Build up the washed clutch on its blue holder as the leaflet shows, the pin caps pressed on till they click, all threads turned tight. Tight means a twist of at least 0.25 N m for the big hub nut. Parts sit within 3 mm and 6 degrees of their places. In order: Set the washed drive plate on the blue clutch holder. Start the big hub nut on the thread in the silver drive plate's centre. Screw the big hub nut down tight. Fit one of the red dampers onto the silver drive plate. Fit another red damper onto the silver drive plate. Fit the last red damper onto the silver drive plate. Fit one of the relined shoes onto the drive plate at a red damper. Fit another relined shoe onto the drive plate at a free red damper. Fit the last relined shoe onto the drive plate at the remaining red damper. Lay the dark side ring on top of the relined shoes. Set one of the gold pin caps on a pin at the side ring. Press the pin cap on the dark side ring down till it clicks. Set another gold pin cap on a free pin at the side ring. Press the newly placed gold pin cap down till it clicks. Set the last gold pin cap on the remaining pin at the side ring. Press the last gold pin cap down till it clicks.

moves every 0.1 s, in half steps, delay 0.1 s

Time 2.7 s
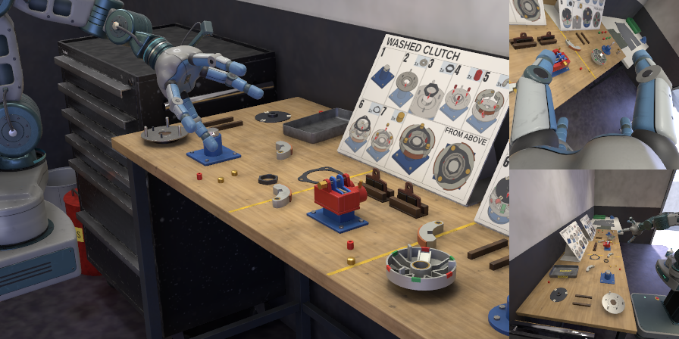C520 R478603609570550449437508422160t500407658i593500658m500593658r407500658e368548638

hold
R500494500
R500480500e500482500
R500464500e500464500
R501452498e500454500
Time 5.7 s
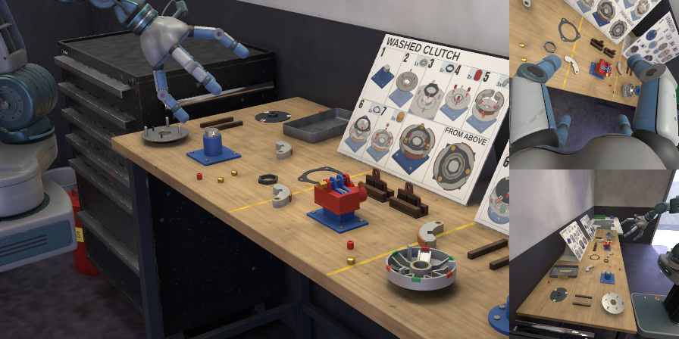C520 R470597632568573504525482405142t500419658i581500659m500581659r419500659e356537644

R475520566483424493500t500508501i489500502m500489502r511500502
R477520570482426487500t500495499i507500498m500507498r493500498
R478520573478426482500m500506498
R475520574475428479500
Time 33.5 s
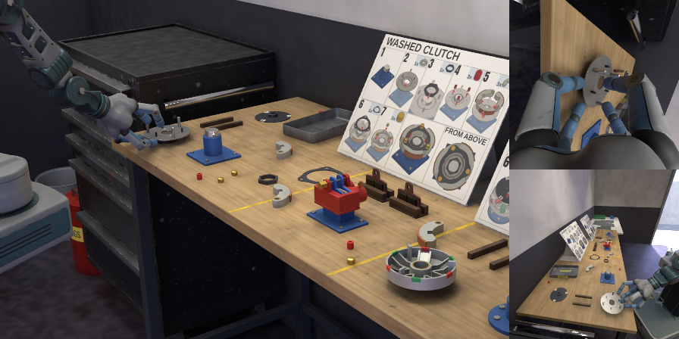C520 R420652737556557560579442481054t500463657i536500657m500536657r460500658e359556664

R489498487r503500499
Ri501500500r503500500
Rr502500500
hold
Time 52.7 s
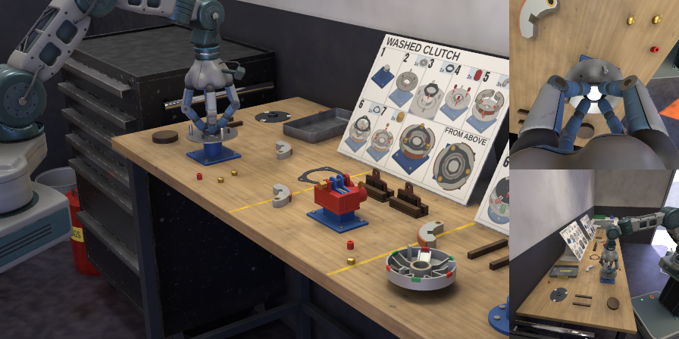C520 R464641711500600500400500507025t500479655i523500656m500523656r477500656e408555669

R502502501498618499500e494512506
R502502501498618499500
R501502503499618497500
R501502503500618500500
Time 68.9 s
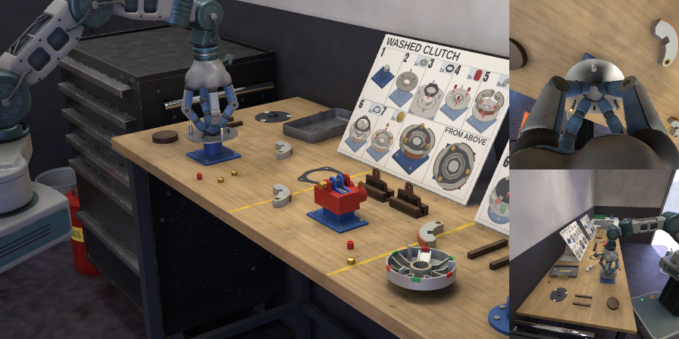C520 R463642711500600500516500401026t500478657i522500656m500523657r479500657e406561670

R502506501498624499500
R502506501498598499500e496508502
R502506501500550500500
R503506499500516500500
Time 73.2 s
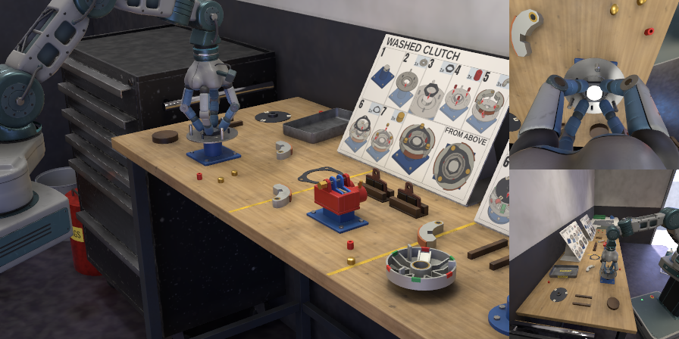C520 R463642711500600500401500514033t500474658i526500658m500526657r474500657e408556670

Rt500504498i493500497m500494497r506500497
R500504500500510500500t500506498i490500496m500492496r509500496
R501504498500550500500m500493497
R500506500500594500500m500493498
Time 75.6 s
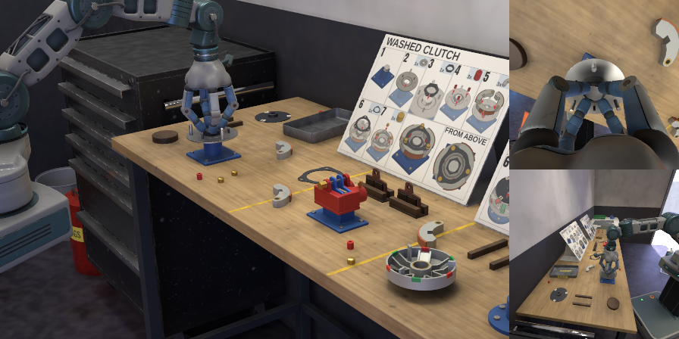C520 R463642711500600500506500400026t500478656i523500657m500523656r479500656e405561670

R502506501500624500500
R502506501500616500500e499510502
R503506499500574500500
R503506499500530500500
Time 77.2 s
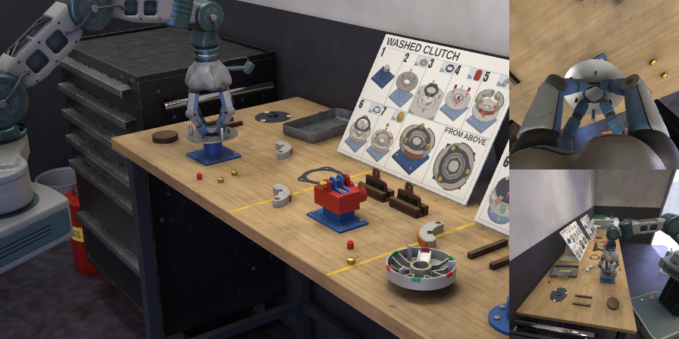C520 R463642711500600500434500425038t500472658i529500658m500529658r471500658e405562671

R500494500500408500500i498500500m500499500
R500498500500384500500i498500500
R499500502500380500500m500498500r501500500e499502502
R500500500500380500500i499500500
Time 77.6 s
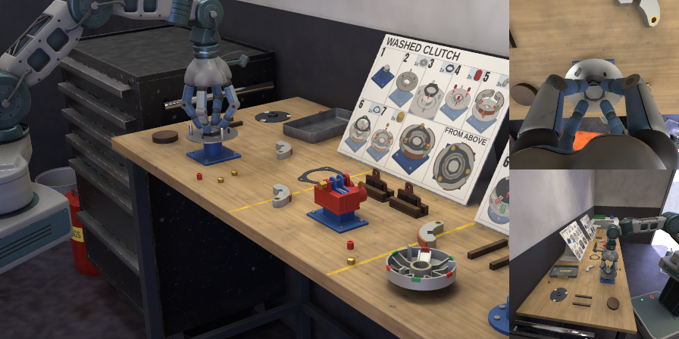C520 R463640711500600500484500401037t500473658i528500658m500529658r472500658e405560670

R500500500500380500500
R503500499500380500500
R501502498500380500500
R500500500500380500500
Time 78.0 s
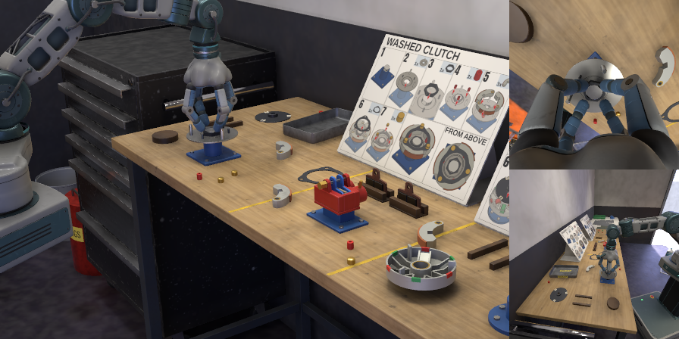C520 R463640711500600500573500432036t500473658i528500658m500528658r472500658e406559670

R500500500500380500500e500502500
R500500500500380500500
R498500499500380500500
R500500500500380500500
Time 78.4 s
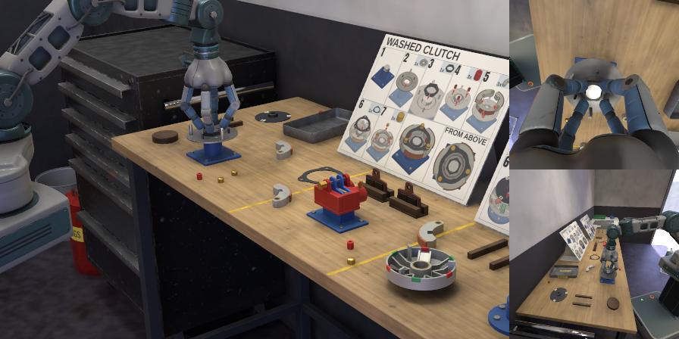C520 R463641711500600500600500502036t500473658i528500658m500528658r472500658e406559670

R501500498500380500500
R500498500500378500500
R500500500498378499500
R500500500498380499500e501500503
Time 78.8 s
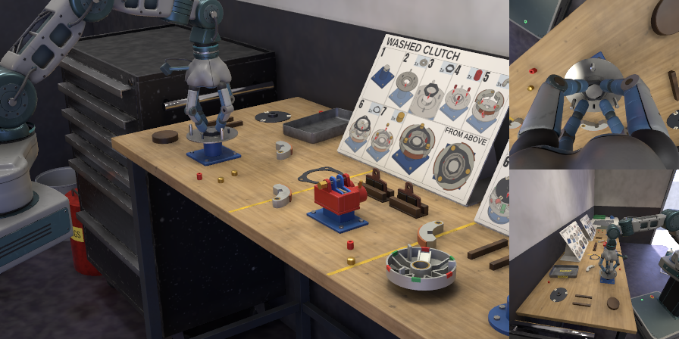C520 R463640711500600501553499585036t500473658i528500658m500528658r472500658e407557670

R500500500500380500500
R500500500500380500500
R500500500500380500500
R500500500500380500500
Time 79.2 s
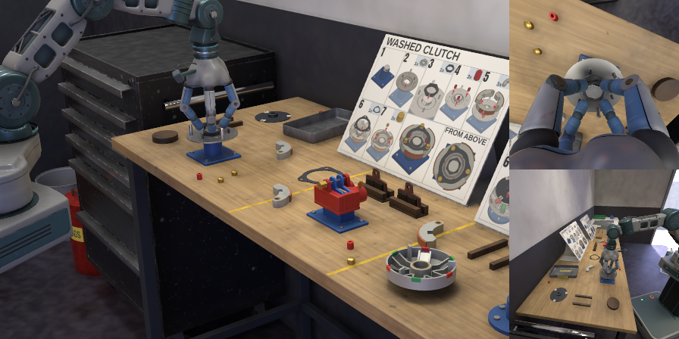C520 R463640711500600500479500598036t500473658i528500658m500528658r472500658e407556669

R500500500498380499500e501498503
R500500500498380499500
R500502500500388500500
R500508500500428500500
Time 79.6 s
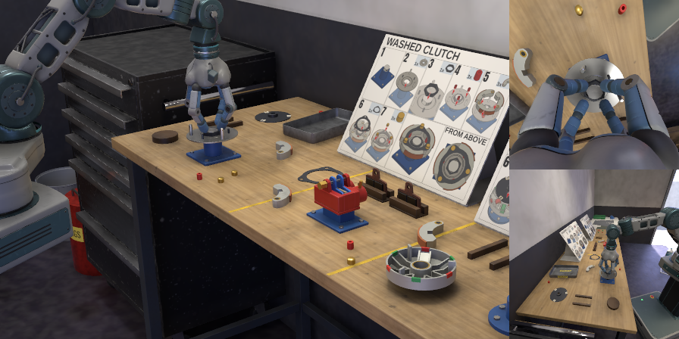C520 R463641711500600500412500547036t500473658i528500658m500528658r472500658e408555670

R500514500t500506500i494500500m500494500r506500500
R497512501500496500500
Rt500503500i499500500m500499500r503500500
Rt500505497i492500496m500491496r508500496
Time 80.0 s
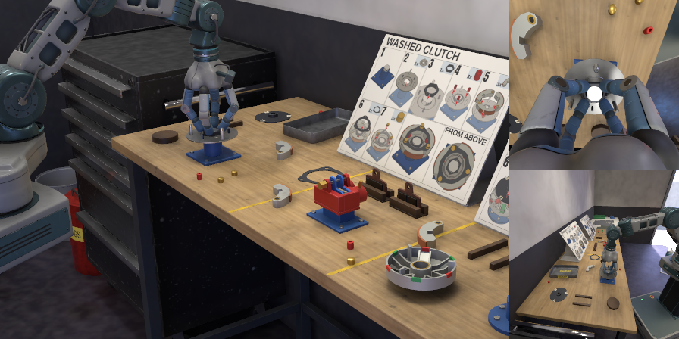C520 R463642711500600500401500516031t500475658i526500658m500525658r475500658e408555670

R500506500500510500500t500508497i488500495m500487495r512500495
R500506500500548500500i489500496m500488496r510500496
R500508500500590500500t500506498i490500497m500490496r509500497e495512504
R500508500500612500500t500507497i489500496m500488495r510500496
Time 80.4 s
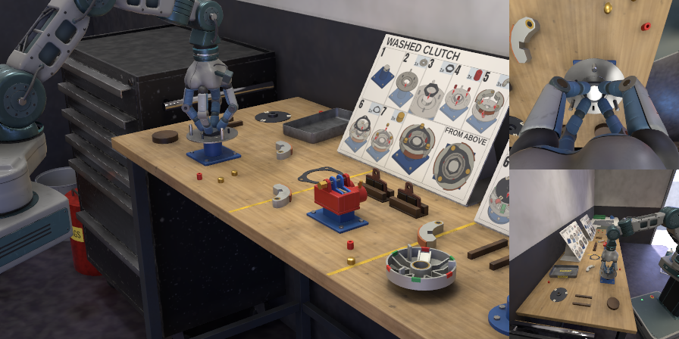C520 R463642711500600500407500537025t500478657i523500657m500522657r478500657e408555670

R500508500500616500500t500508497i487500495m500487495r511500495
R500508500499616502500t500509496i486500494m500486494r512500494
R500508500499618502500i485500493m500485493r514500493
R500508500500618500500t500510495i484500493m500484492r515500493
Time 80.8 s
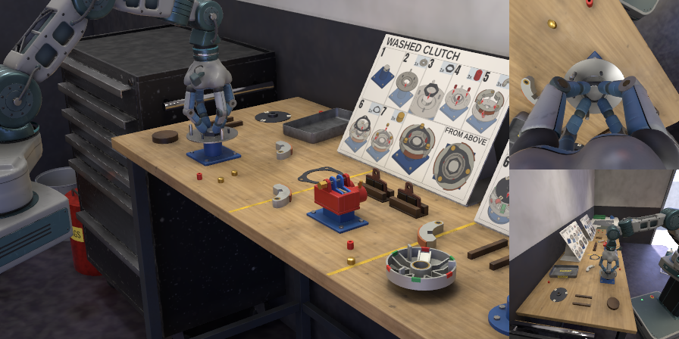C520 R463642711500600500465500594025t500478657i523500657m500522657r479500657e408557670

R500508500500618500500t500511495i483500492m500482492r516500493e495512501
R500508500500616500500t500512495i481500492m500481491r517500492e495512501
R499508502500616500500t500513494i480500491m500480490r518500491e496510502
R499508502500618500500i479500490m500479489r519500490e496508502
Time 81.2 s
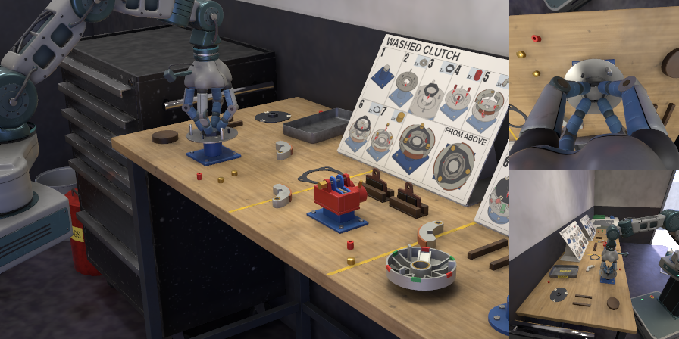C520 R463642711500600500536500593025t500478657i523500657m500522658r479500657e407558670

R499508502500618500500t500514493i478500489m500478488r521500489e496510502
R499508502500616500500t500515493i477500488m500477488
R499508502500616500500t500516492i476500487m500475487r523500488
R501508503500618500500i475500487m500474486r524500487
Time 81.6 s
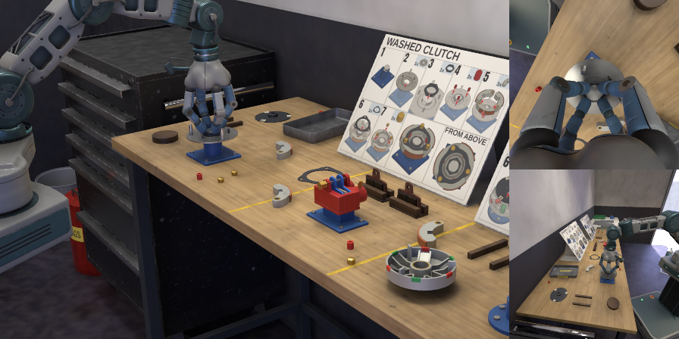C520 R463642711500600500597500525025t500478657i523500657m500522658r479500657e406559670

R501508503500618500500t500517491i474500486m500473485r525500486
R501508503500618500500t500518491i473500485m500472484r526500485
R502508501500618500500t500519490i472500484m500471483r527500484
R502508501500618500500i471500483m500470482r528500483e497510501
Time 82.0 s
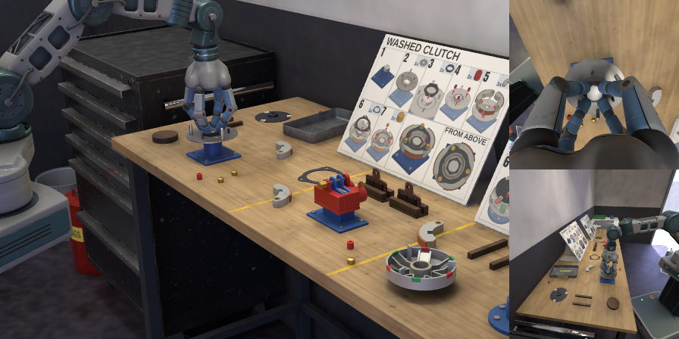C520 R463642711500600500589500454025t500478657i523500657m500522658r479500657e406559670

R502508501500618500500t500521489i470500483m500469482r529500483e496516502
R500508500500620500500t500522488i471500482m500467480r530500481
R500508500500614500500
R500508500502576501500t500522488i470500481r532500480
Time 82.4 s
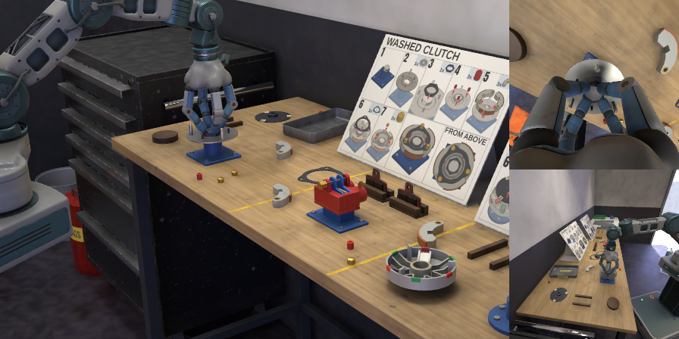C520 R463642711501600500527500404026t500478657i521500657m500523658r478500657e405561671

hold
Rt500522488i468500480m500466479r533500479
R500508500500506500500
hold
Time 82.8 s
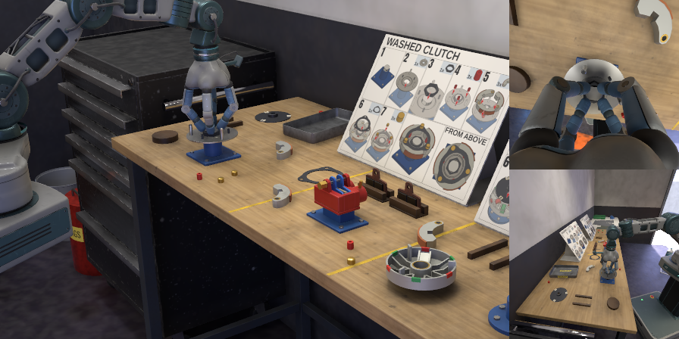C520 R463642711500600500497500400025t500478657i521500657m500522658r478500658e405561671

hold
Rt500520490i471500482m500469482r530500482
Rt500510495i484500491m500483491r517500491
Rt500499499i500500498m500499498r501500498
Rt500495500i506500500m500505500r495500500
Rt500494501i507500501m500506501r494500501
Rt500494501i507500501m500507501r494500501
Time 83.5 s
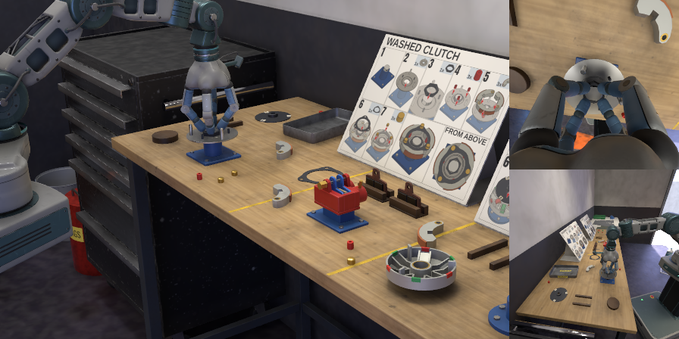C520 R463642711500600500496500400027t500477656i522500656m500522656r477500656e405561671

R500490500t500493501i509500501m500512501r488500501
R500462500i506500500m500511500r488500501
R497432485511500490500t500497500m500505500r494500500
R491414460530496473500i501500500m500499500r500500501
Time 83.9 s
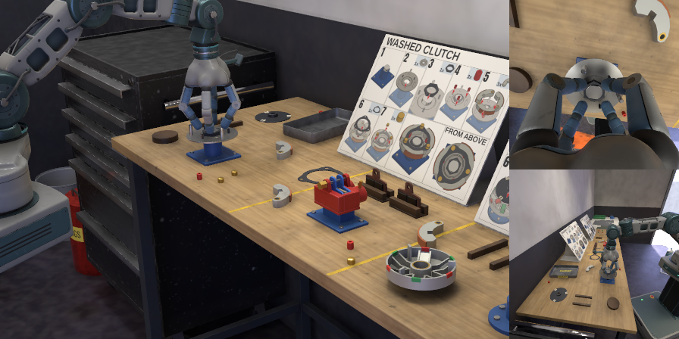C520 R463637711501600501495501400048t500468658i532500658m500535657r465500658e403558668

R482420424534492466500t500506500i495500500m500488500r512500500
R477450394523490472500t500505500i495500500
R482492380504490489500t500505500i495500500m500495500r506500499
R485526380486490508500t500505500i495500500m500497500r504500500e482492459
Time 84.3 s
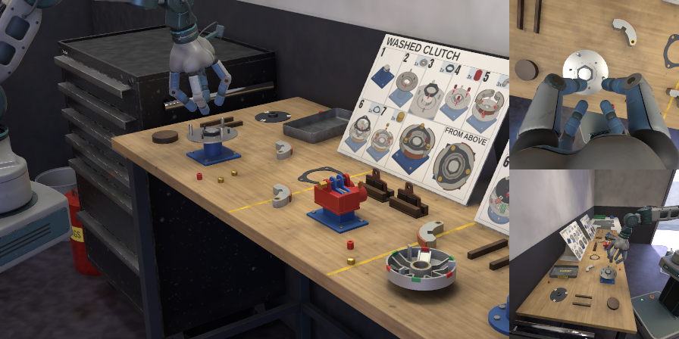C520 R460624694520596520503520402034t500472658i529500657m500526657r474500658e383544649

R487558400473492521500t500502500i498500500m500499500r501500500
R492592430468494530500t500505498i493500497m500491497r509500497
R499598462474496529500t500501500i497500500m500499500r501500500
R502584485485498517500t500504499i494500498m500494498r506500498
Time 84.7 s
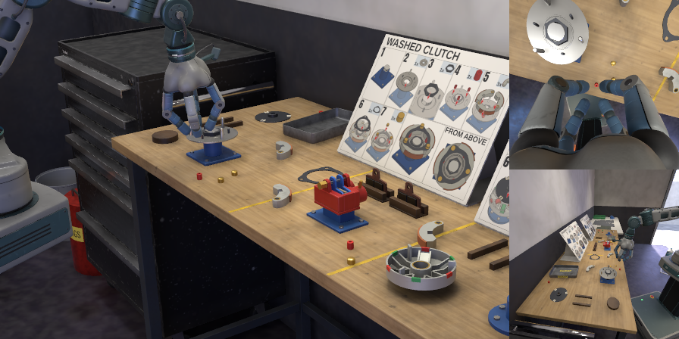C520 R458638675505600505507504400026t500477657i524500656m500521656r479500657e392549650

R499552495494500506500t500507497i490500496m500491496r509500496
R497522498497500501500t500499500i501500501m500502501r497500501
Rm500505502
Rt500495502
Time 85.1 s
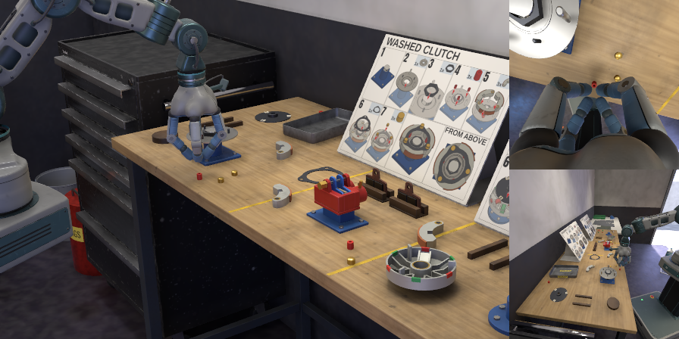C520 R458647674500600500507500400016t500481655i518500654m500516655r484500655e396552652

hold
R500504500
R500518500
R500532500
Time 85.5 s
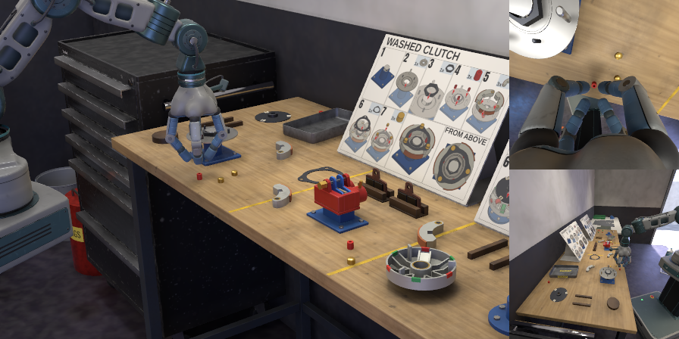C520 R458647674500600500508500400027t500477657i523500657m500523657r477500657e396552652

R500538500
R500536500
R500530500
R500524500
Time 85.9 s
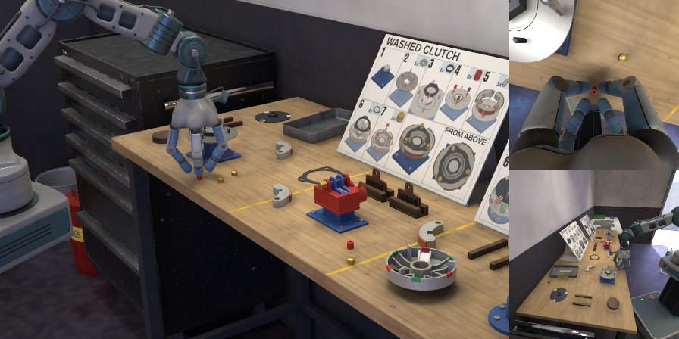C520 R458654674500600500508500400027t500476657i523500657m500523657r477500657e398554653

R500516500
hold
hold
Rt500505500i494500500m500495500r506500500
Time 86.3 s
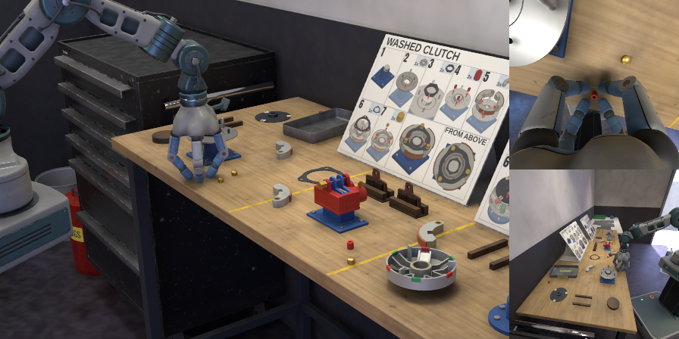C520 R458658674500600500508500400027t500476657i523500657m500523657r477500657e399555653

Rt500511500i489500500m500489500r512500500
Rt500511500m500489500
Rt500503499i495500498m500495498r505500498
Rt500505497i491500495m500491495r509500495
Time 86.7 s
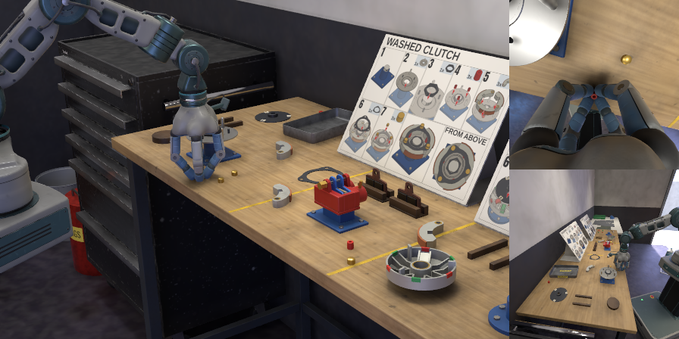C520 R457658674500600500508500400009t500486657i514500658m500514658r486500658e399555653

Rt500507496i488500493m500488493r512500493
R500496500i489500495m500489495r511500495
R500484500
R500470500
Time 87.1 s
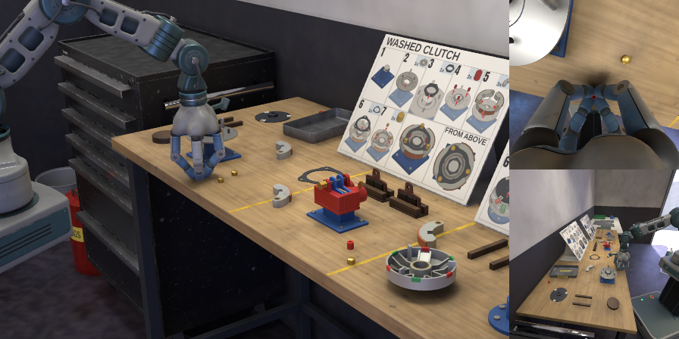C520 R458657674500600500508500400007t500487656i513500656m500513656r487500656e399555653

R501464498e485492494
R501468498
R500480500
hold
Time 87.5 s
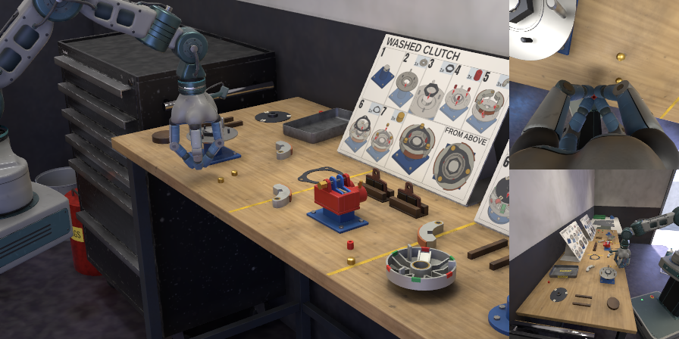C520 R458650674500600500508500400007t500487656i513500657m500513656r487500657e396553652

hold
R502472501
R501440505
R499412521500496500500
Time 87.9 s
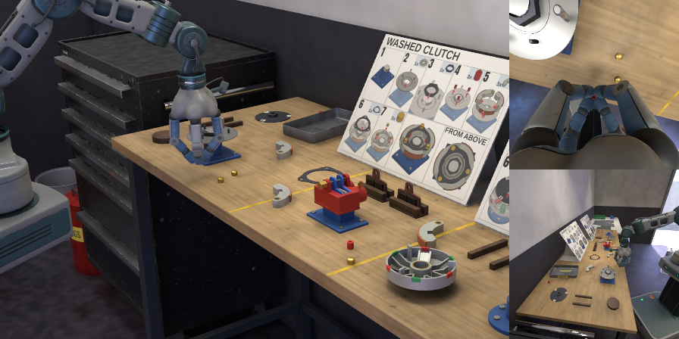C520 R458646674500600500508500400007t500487656i513500657m500513656r487500657e396552652

R499402541499492502500
R503422574499488502500
R504456600499486502500
R505502610500484500500
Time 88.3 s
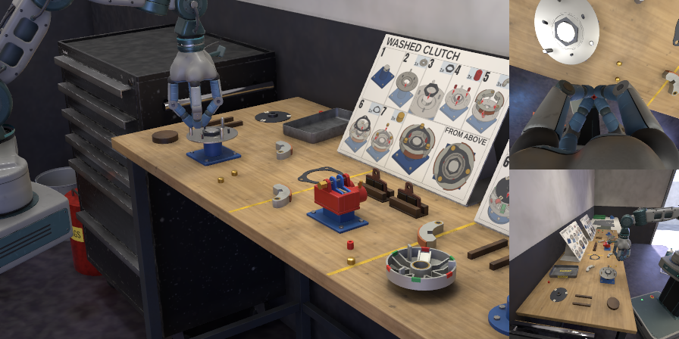C520 R458628688500600500515500401007t500487656i513500657m500513656r487500657e394549657

R502536599500484500500e530538552
R503556562502490501500e520538533
R502558524
R501538503
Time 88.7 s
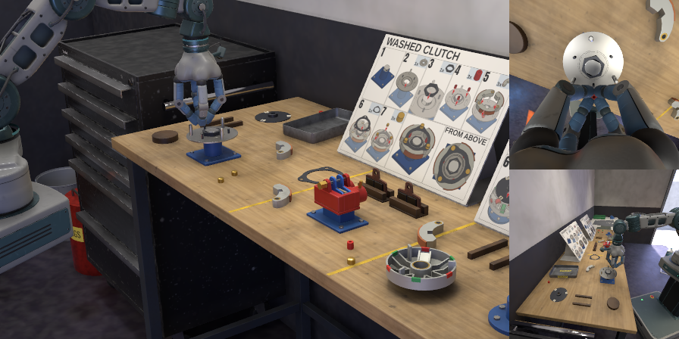C520 R458636702499600499523500403007t500487656i513500657m500513656r487500657e398555665

R500516500501500498500
R500502500
hold
hold
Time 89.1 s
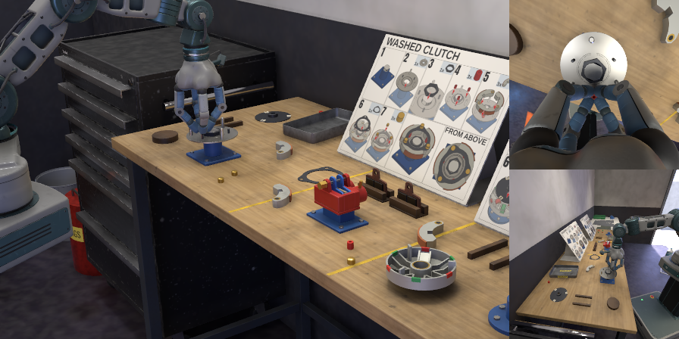C520 R458640702500600500523500403007t500487656i513500657m500513656r487500657e399557665

R500502500500498500500
R499504502
R499506502
R500508500
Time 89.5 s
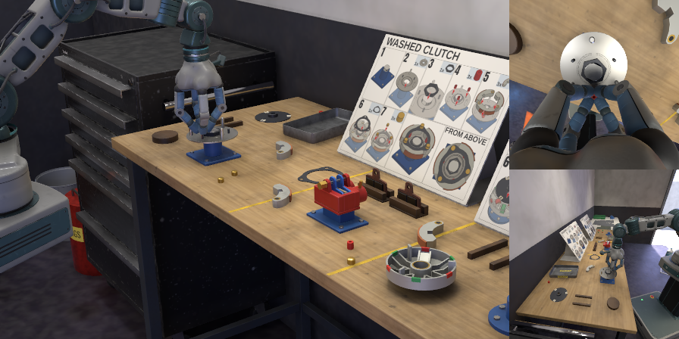C520 R458640702500600500524500403007t500487656i513500657m500513656r487500657e399557665

R500508500
R500508500
hold
hold
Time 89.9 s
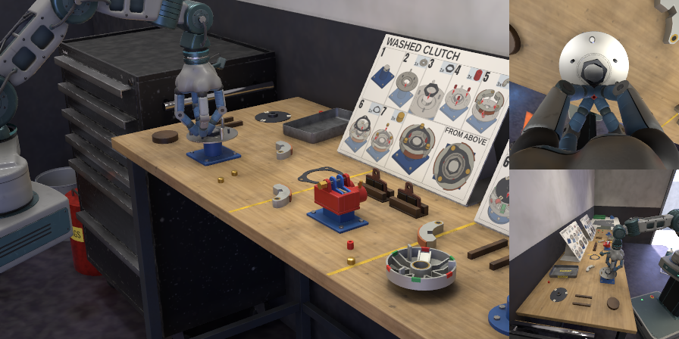C520 R458642702500600500524500403007t500487656i513500657m500513656r487500657e399557665

hold
R502506501
R502510501t500504498i492499496m500493496r508499496
Rt500501500i497500499m500498499r503500499
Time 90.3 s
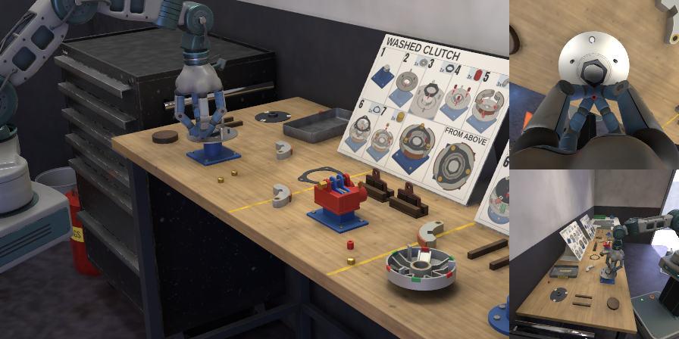C520 R458642702500600500524500403007t500487656i513500656m500513656r487500657e399557666

Rt500499500i501500500m500501500r499500500
Rt500497500i503500500m500503500r497500500
Rt500496500i504500500m500503500r497500500
hold
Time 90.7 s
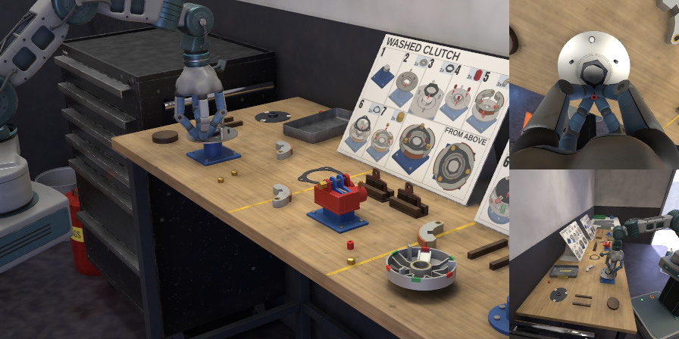C520 R458643702500600500524500403010t500486656i515500657m500515657r485500657e399558666

R500500500
Rt500497501
Rt500497501
R500498500t500497501
R500490500t500492501i505500500m500505500r495500500
R500464500t500492501m500506500r494500500
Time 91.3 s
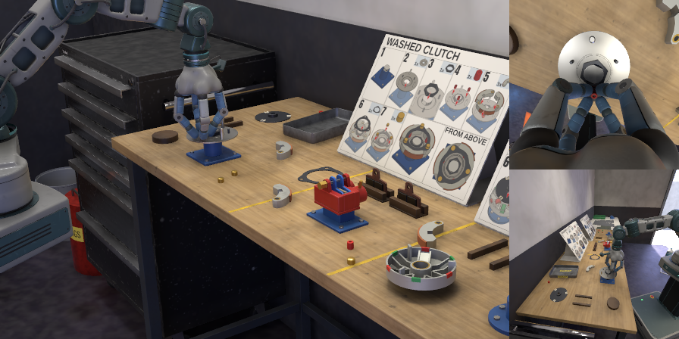C520 R458643702500600500524500403015t500483656i517500657m500517657r483500657e399558666

R503438495505500496500t500496500i505500500
R514418471523498476500t500499500r497500500
R526412444542494455500r498500500
R536424415552492440500
